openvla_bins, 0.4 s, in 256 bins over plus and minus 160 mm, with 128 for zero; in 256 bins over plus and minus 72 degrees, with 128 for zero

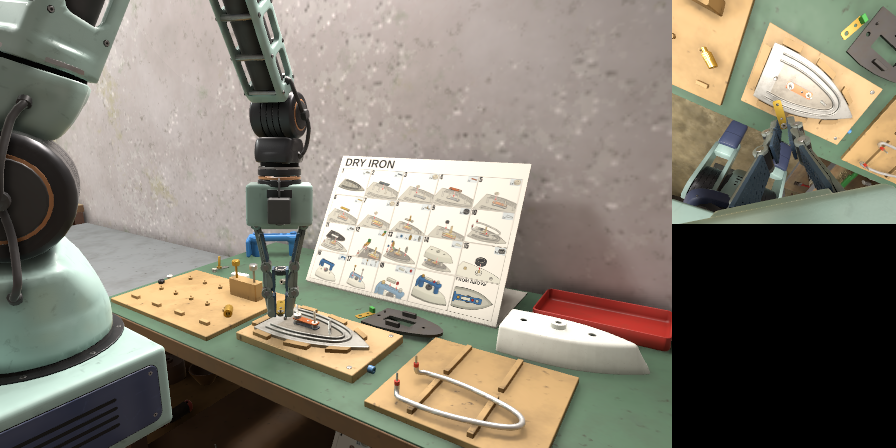R -85 120 724, -1 99 15, 100 0 9, 13. Base. Camera 1204, -2 -97 -23

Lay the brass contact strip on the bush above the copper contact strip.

156 117 144 130 69 109 17 128 128 128
